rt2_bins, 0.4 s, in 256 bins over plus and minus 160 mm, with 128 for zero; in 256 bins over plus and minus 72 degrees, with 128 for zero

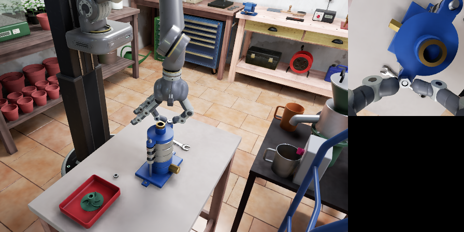R 594 -297 183, 0 0 -100, -93 -36 0, 17, tips 0 -22 158, 30 121 160, 0 19 160, -30 123 159. Camera 889 -948 713, -32 75 -58, 90 42 5

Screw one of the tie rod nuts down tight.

0 128 128 128 128 128 179 243 128 132 128 128 127 129 128 123 128 128 129 127
